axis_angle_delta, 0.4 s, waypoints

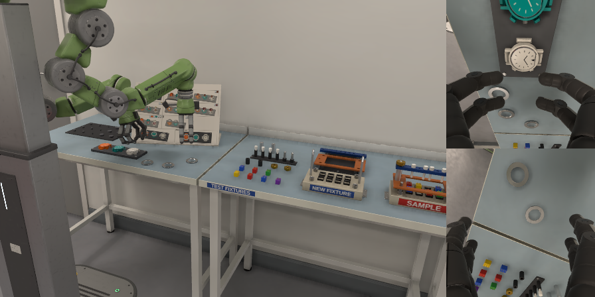R 373 -364 136, 0 0 -100, 89 46 0, 126, tips 18 -74 147, 18 74 147, -18 74 147, -18 -74 147. L 373 -115 62, -2 -25 -97, 100 0 -1, 41, tips 18 29 130, 18 -29 131, -18 -28 130, -18 29 130. Base. Camera -876 -1034 612, 87 35 -36, 38 -92 1

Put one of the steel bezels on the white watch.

right position: -0.1 -0.2 0.0; rotation: 0.93 -0.37 -0.01 0.1
left position: -0.1 -0.2 0.0; rotation: 0.83 -0.55 -0.01 0.2; gripper: 4.1; thumb: 0.0 0.0 0.0; index: 0.0 0.0 0.0; middle: 0.0 0.0 0.0; ring: 0.0 0.0 0.0
base: -2.2 -6.7 0.0
